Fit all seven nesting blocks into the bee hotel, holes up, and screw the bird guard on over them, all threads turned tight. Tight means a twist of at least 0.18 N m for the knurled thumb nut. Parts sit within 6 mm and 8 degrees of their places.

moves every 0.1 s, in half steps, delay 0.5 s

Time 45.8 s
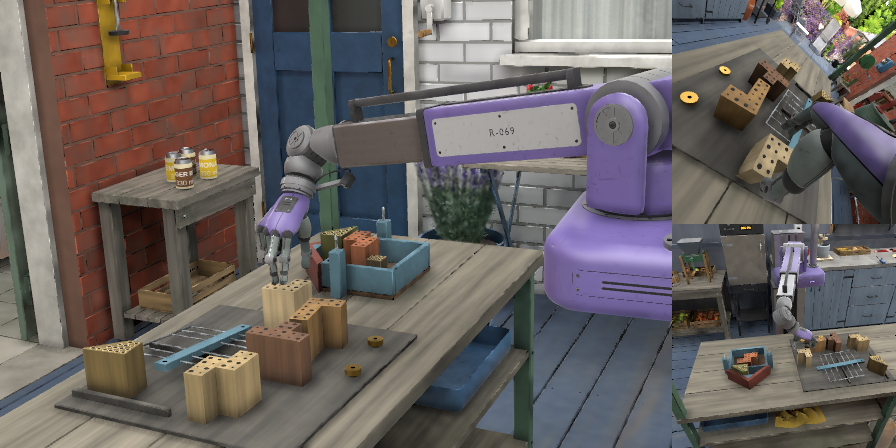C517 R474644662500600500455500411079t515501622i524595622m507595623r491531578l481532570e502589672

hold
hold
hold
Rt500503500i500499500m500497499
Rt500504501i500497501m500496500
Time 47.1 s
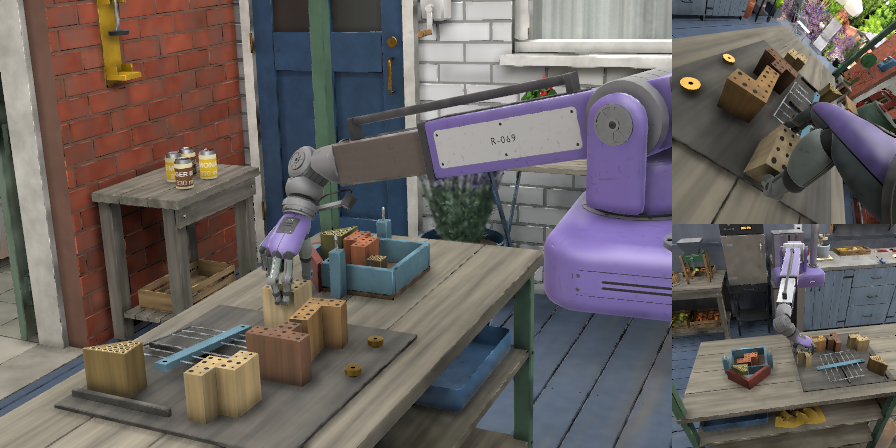C517 R474651662500600500455500411069t515506622i524591623m507589623r491531578l481532570e502595672

R500488500t501527496i499486501m499486498r501499496
R500470500t502529495i499487500m500484497r500499496l502500496
R502442502500502500500r500499496l502500496
R502418506500508500500r500499496l501499496
R502412514500518500500r500499496l501499496
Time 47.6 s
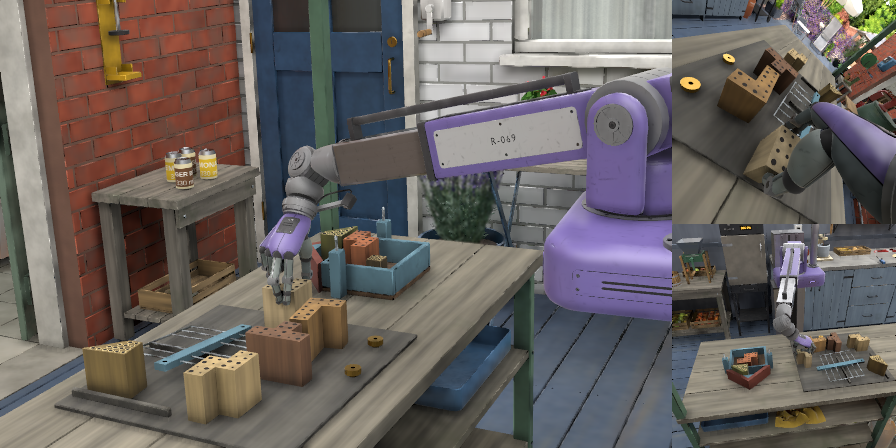C517 R474651662500600500455500411065t515507622i524588623m507586623r491531578l482532570e502595672

R504430526500530500500i500489500r500499496l500499496
R506450534500538500500r500499496
R506462538500540502500r500499496l500500498
R506468540500540502500
R508472542500540500500r500500497l500501499
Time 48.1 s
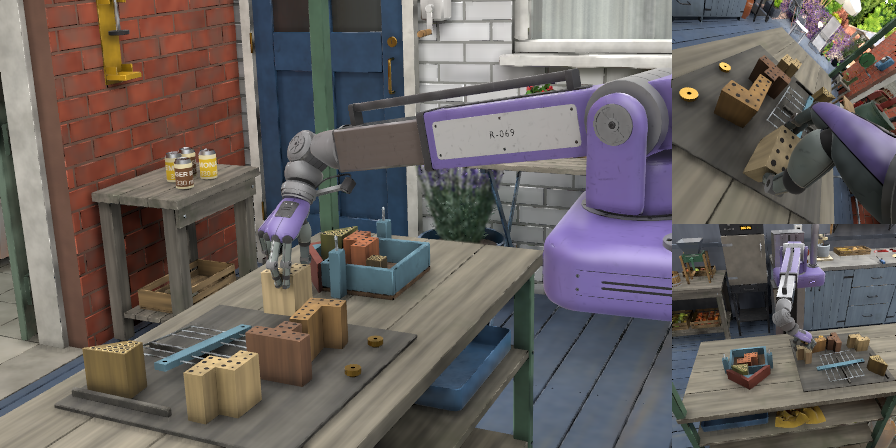C517 R474639663500600500452500412062t515508622i523585623m507585623r492529571l484531562e504583673

R512476544500542500500
R514478544500540500500
R516478546500540500500r500501498
R518476548502540500500
R520478546502542500500
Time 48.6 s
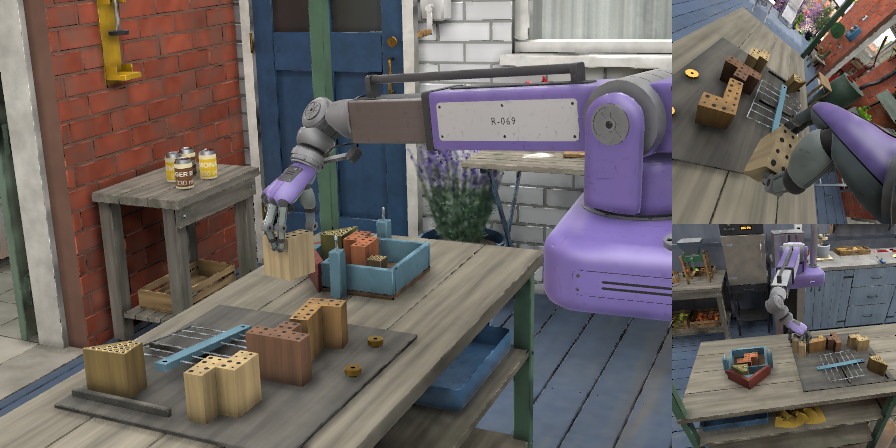C517 R475628672500600500426500432062t515508622i524585623m507585623r492528567l483530558e512575676

R522478546502542500500
R526478550500540500500
R528478550500540500500
R532480550502540502500
R534480548502540500500
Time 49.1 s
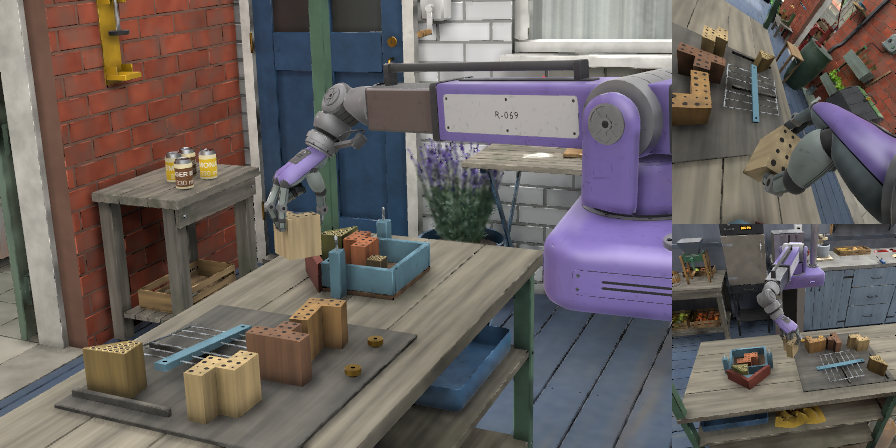C517 R478623683500600500408500462062t515508622i524585623m507585623r492529565l483531557e520571679

R536482548502540500500
R538484550500542500500
R542488548500542500500
R544490548500542500500
R544504542502538500500
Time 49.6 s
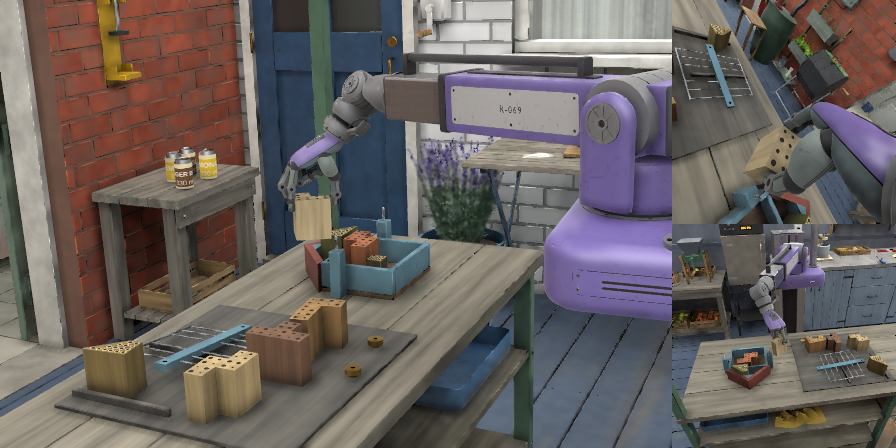C517 R484618696500600500400500497062t515508622i524585623m507585623r492529565l483531557e529567681

R542522538502534500500
R532542526502524498500
R516554512
R504552502502504500500
R500540498
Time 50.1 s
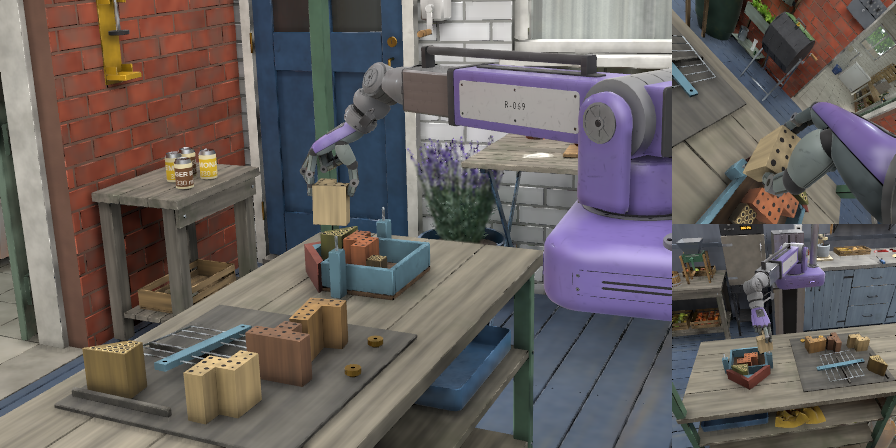C517 R494616708500600499405500532062t515508622i524585623m507585623r492529565l483531557e537566683

R500522498500500500500
hold
hold
hold
hold
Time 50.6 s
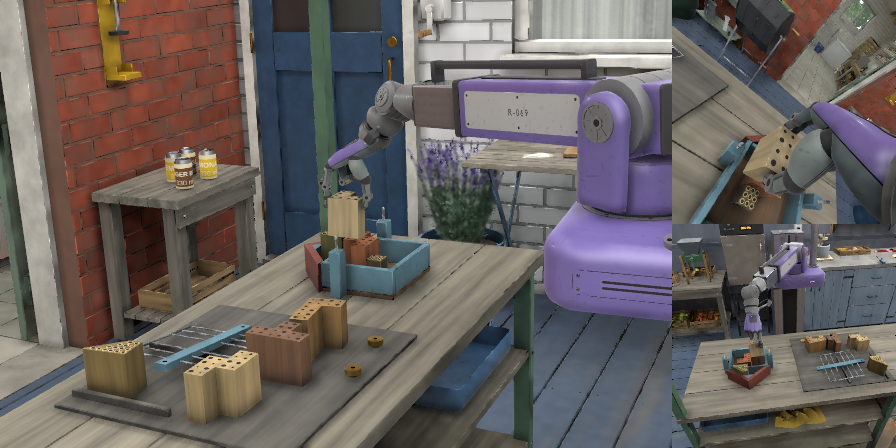C517 R499627713500600500411500545062t515508622i524585623m507585623r492529565l483531557e539575683

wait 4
R500500500
R496502500502504496500
R494506500504504494500
R496508500
R500508500
R502508498500502500500
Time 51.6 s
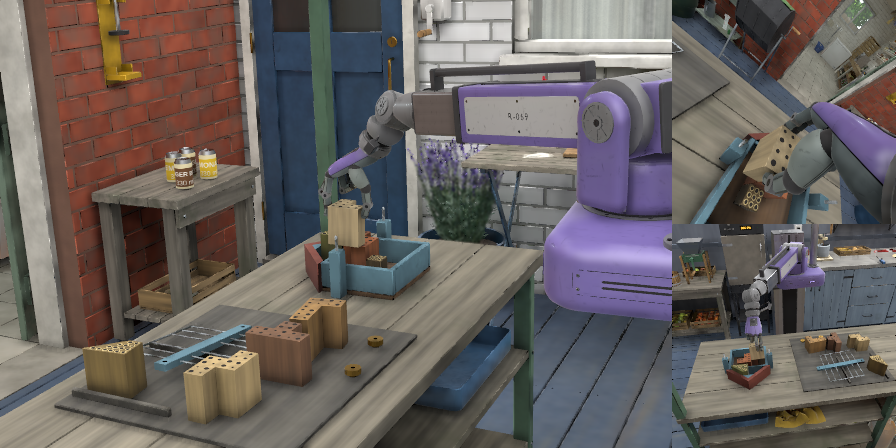C517 R499629713500600500411500545062t515508622i524585623m507585623r492529565l483531557e539576683

R502510498
R502510498500500500500
R502510500
R500508500t503528495m498485498r499500498
R500508500
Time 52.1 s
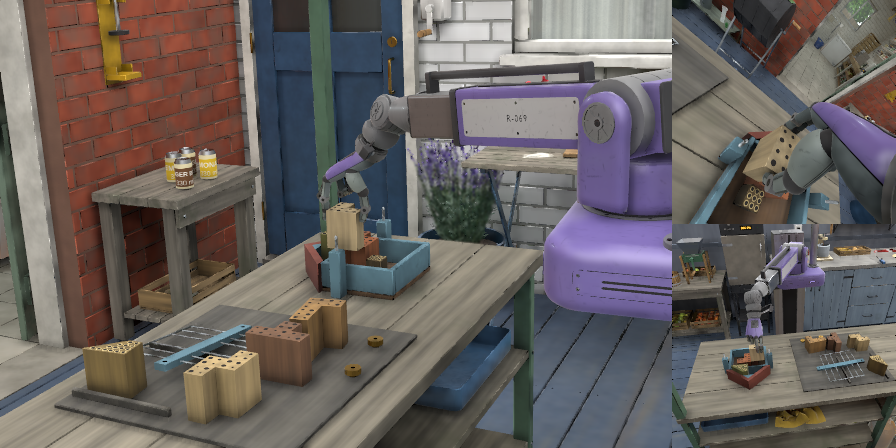C517 R498632713503600502412502547062t515508622i524585623m507585623r492529565l483531557e537578682

R500508500
R502508500t501529494
R502508498
R502508498
R500510498
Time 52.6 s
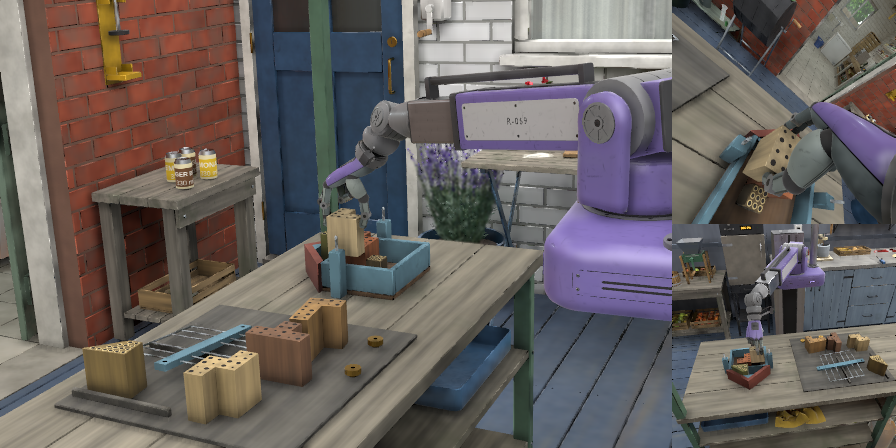C517 R498635713503600501412502547062t516508623i524585623m506585623r492529564l483531557e537580682

R500510500
R502510500t500528494
R502508500
hold
hold
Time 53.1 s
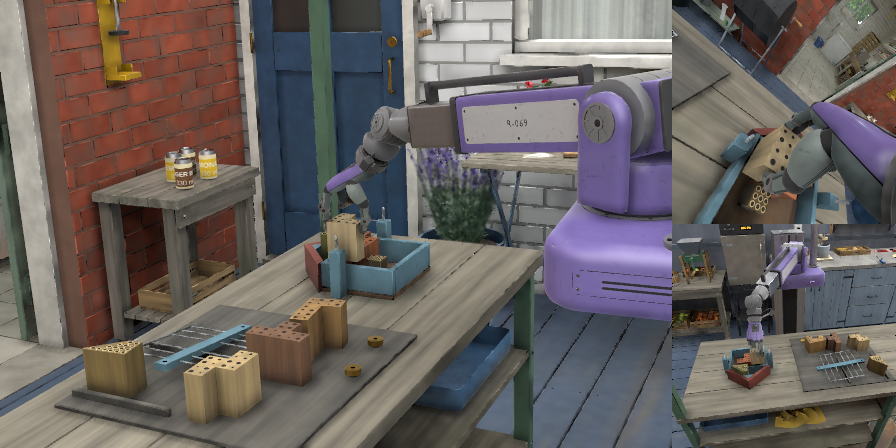C517 R498637713503600501412502547062t517509622i523586623m506585623r492528564l483531557e537583682

hold
R500510498t499528494m500485497
R500522498
R502534500
R502536500
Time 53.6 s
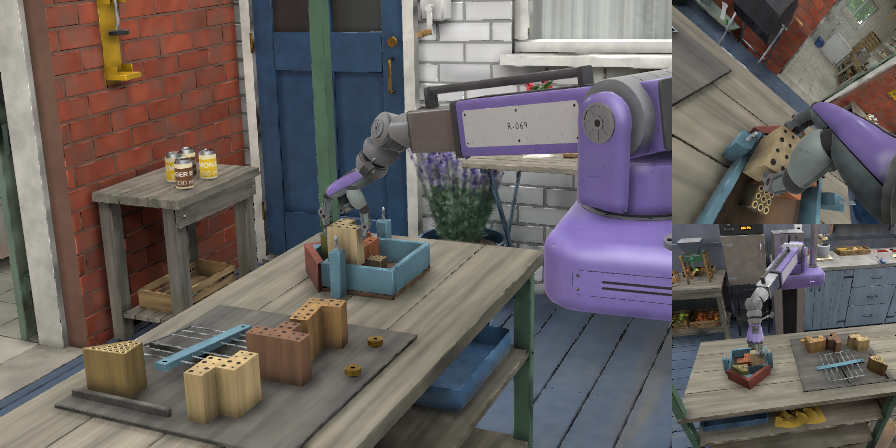C517 R498639713503600501412502547062t516509622i523586623m506585623r492528564l483531557e537584682

R502534500
R500528498
R500520498
R500510500
hold
hold
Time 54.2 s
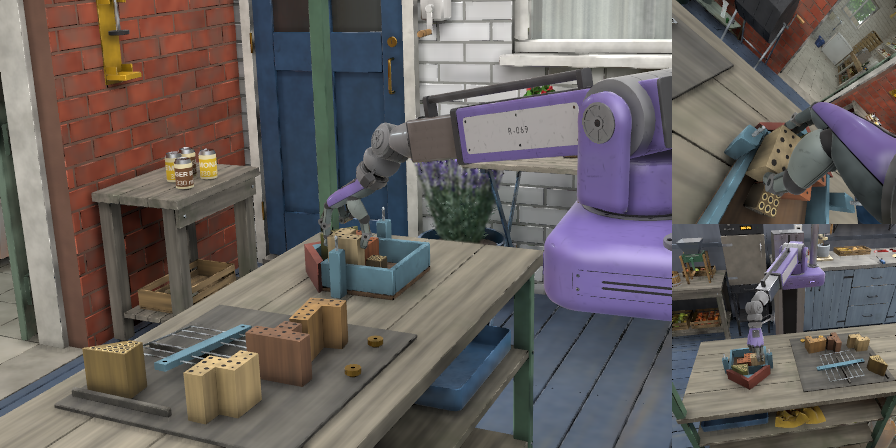C517 R498647713503600501412502547062t514509622i524586623m506585623r492528564l483531557e537591682

hold
Rt501514498i500494500m500492499r500500499
Rt501500500i500499500m500499500r500500501l500500501
Rt500499500i500501500m500501500r499500500l499500500
Rr500500499l501500500
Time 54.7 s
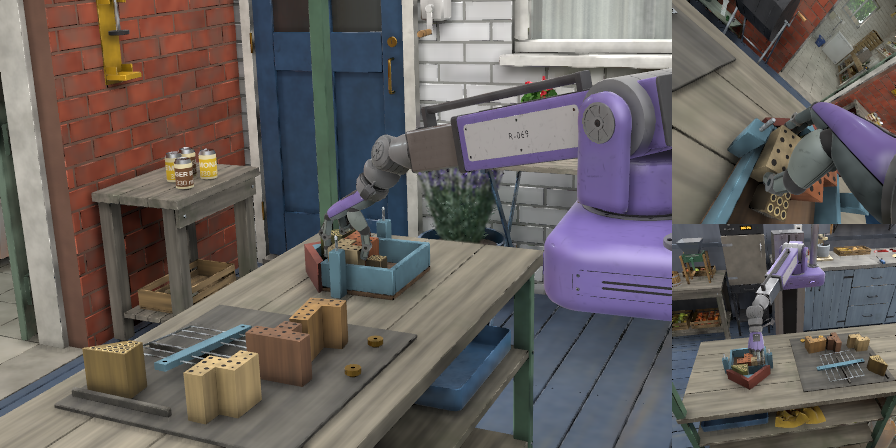C517 R498651713503600501412502547062t514509622i524586623m506586623r492528564l483531557e536594682

Rt499500500i500501500m500501500r500500499l501500500
Rt499500500i500501500m500501500
R502500500t500496500i500504500m500505500r500500501l500500501
Rt500493499i500506499m500507500r500501505l500500502
Rt500495499i500504499m500505500r500501506l500500508
Rt500498500l500500508
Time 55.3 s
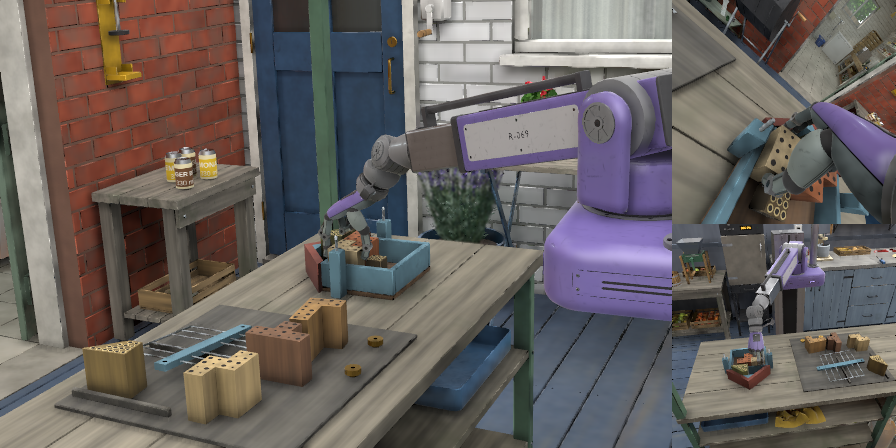C517 R498650713503600502412502547067t515506622i524588623m507587623r492528565l483531556e536594683

R500490498r500501504l500500507
R500476498r500501503l500501506
R502466498r500501503l500502505
R502464500r499501503l500502504
R502472500r499501503
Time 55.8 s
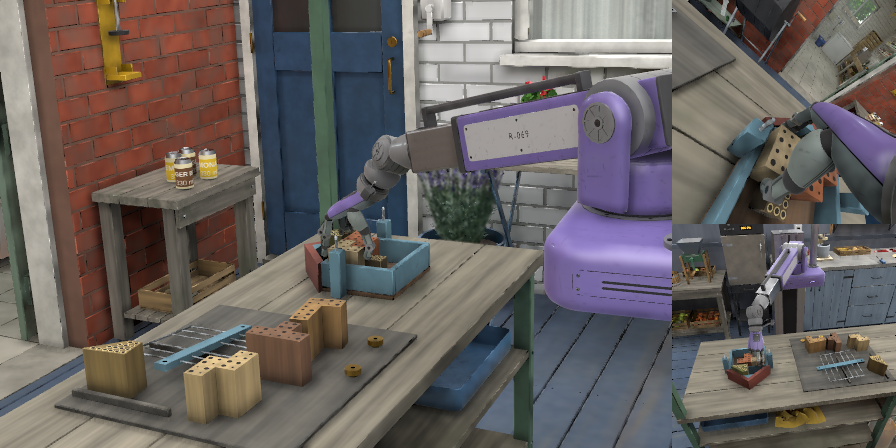C517 R498651713503600502412502547078t514500622i524594622m507594623r492529571l482531563e537594683

Rt501501500
Rr500500501l500500501
hold
hold
R500480500t500503500i500493501m500497500l501500501
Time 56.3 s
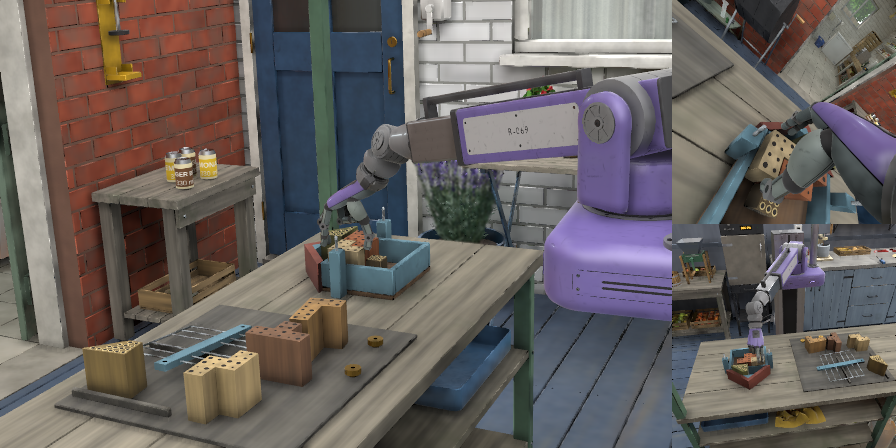C517 R498644713503600502412502547078t514500622i524594622m507594623r491531577l482532569e537588682

R498458500500502500500t500505500m500495500
R482438498502506500500
R462436498502512502500t500503500m500495500
R430452497508520506500t500502500
R404474495512528510500t500502500
R390492489516532516500i500498501m500498500
R392496485516530520500t500507500i500495501m500495500r500499497l501500498
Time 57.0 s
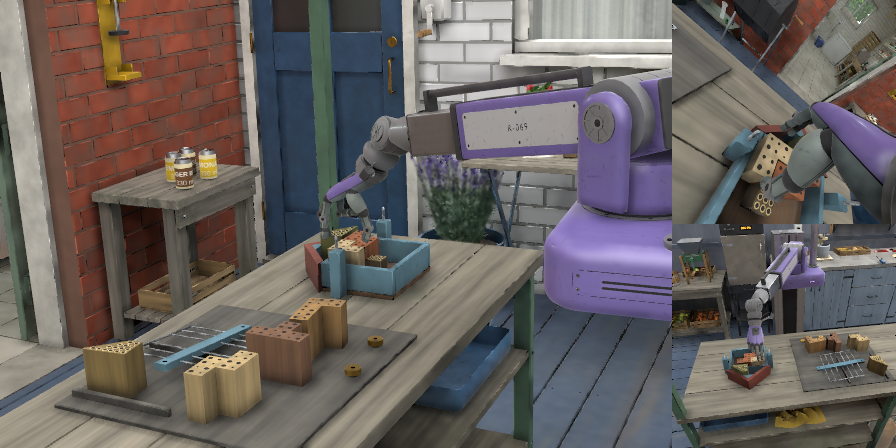C517 R498639713503600502412502548069t515505622i524588623m507590623r491531578l482532571e536582682

R400500479516528524500t500501500i499500500m499500500r500500499l500501500
R406502473516528526500i500502500m500502500
R410502465514526530500r500500501
R412502459510524530500l501500501
R414504453506524532500
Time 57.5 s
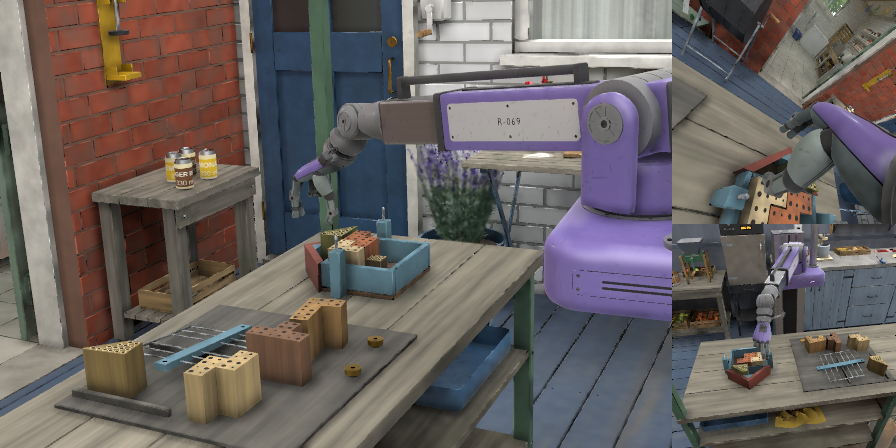C517 R477630712496599510424491565063t515508622i524586623m507586623r491531578l482532571e517580673

R416504445502526532500
R421504435498526532500
R423502427494526530500
R425504419490526526500
R429504415484526520500
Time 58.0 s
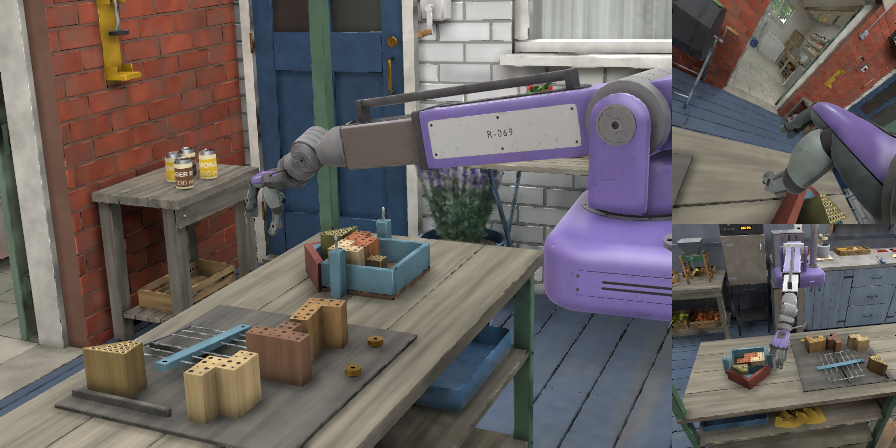C517 R455631706480595522443470577062t515509622i524587623m507586623r491531578l482533570e504587661

R435504409480526514500
R441502404478526508500
R447502400478526502500
R453502396478524498500
R461502392478524494500
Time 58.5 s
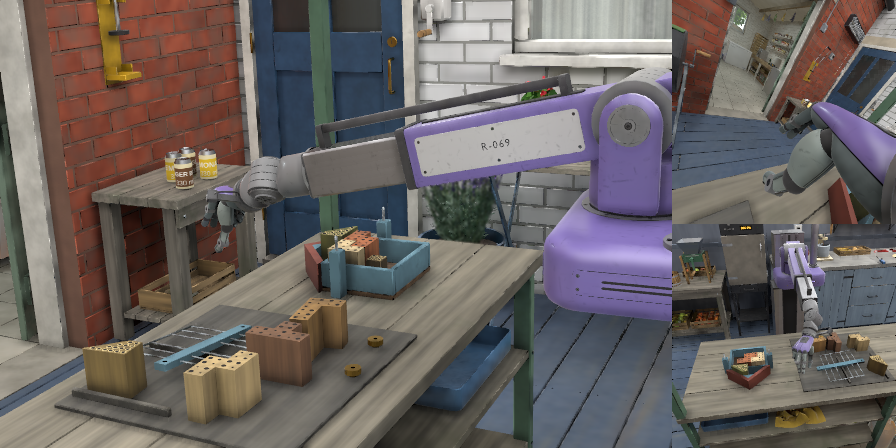C517 R432632687461589526473462588063t515509622i524587623m507586623r491531579l482532571e483593638

R469502390478524490500
R475502388480524488500
R479502388482524488500
R485504386484524488500
R489506386486524488500
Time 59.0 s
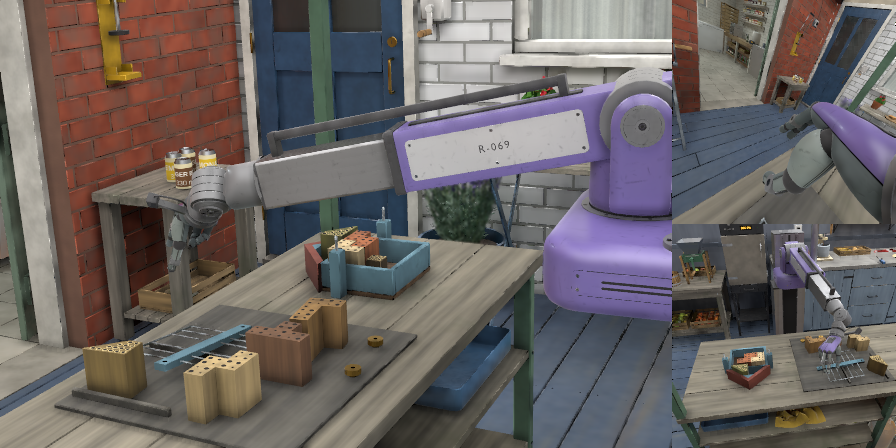C517 R419633662463591518495478598063t515509622i524587623m507586623r491531579l482532571e465590617

R493506388488524490500
R495506388490524492500
R497508394492522494500
R497510400492520496500
R499512416494516498500
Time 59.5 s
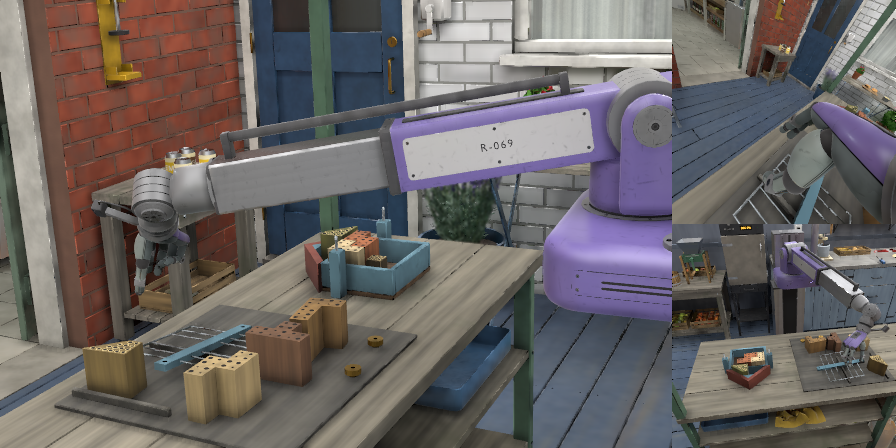C517 R414635633475596511515492599063t515509622i524587623m507586623r491531579l482532571e449586595

R501512434494512500500
R502512460496508502500
R502510476
R502506490
hold
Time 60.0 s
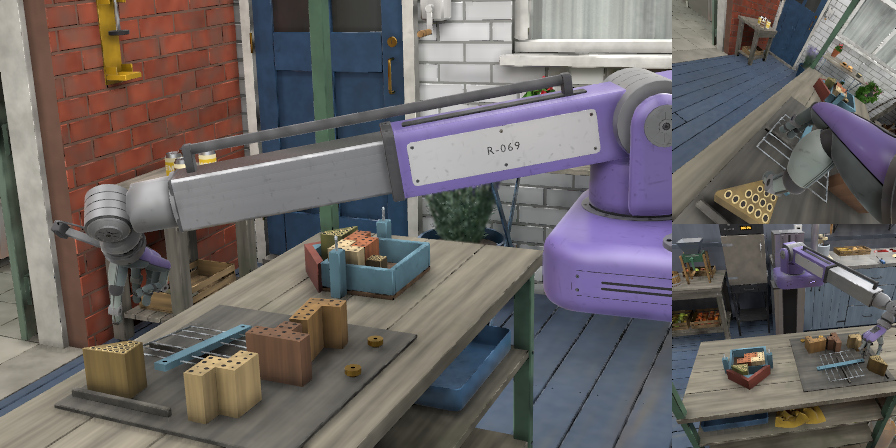C517 R412638606482598509533498594063t515509622i524587623m507586623r491531579l482532571e440586574

hold
hold
R504508500
R504522498498500500500
R506534496
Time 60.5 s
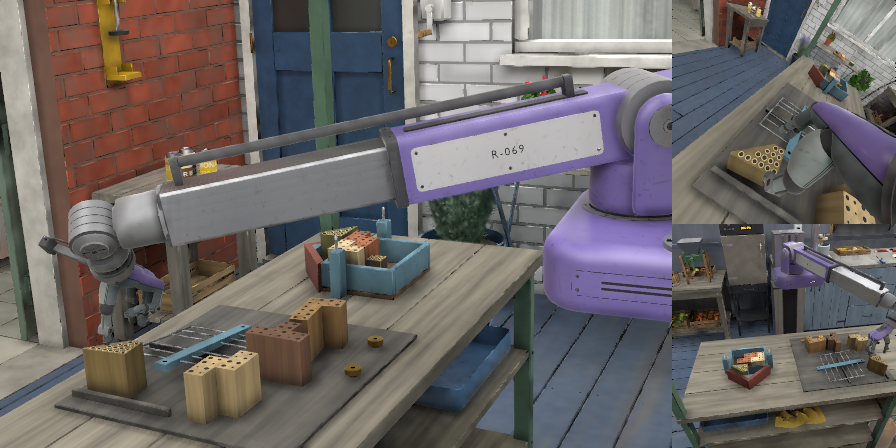C517 R412641598482598508538500593063t515509622i524587623m507586623r491531579l482532571e440588569

R506534498
R504526500
R502516500
R502508500
hold
hold
